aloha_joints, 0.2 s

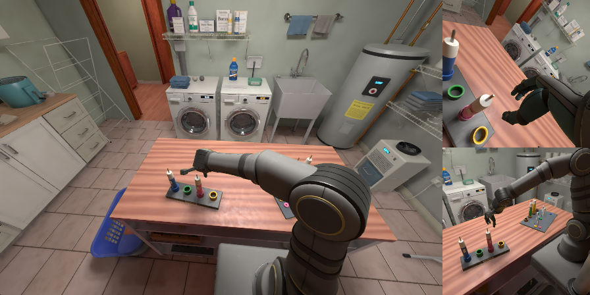R joints 8 14 56 113 -56 40 75, 421 270 199, 0 0 -100, 99 14 0, 35, tips 13 16 105, 20 63 105, 6 63 105. Torso joints 587. Base. Camera 21 167 724, 73 6 -68, 9 -100 0
[0.145, 0.246, 0.982, 1.980, -0.981, 0.699, 1.304, 0.43, 0.013, 0.016, 0.105, 0.020, 0.063, 0.105, 0.006, 0.063, 0.105, 0.587, 0.000, 0.000, 0.000]

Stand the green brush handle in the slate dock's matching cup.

[0.198, 0.265, 0.912, 1.965, -1.024, 0.793, 1.471, 0.43, 0.013, 0.016, 0.105, 0.020, 0.063, 0.105, 0.006, 0.063, 0.105, 0.586, 0.000, 0.000, 0.000]
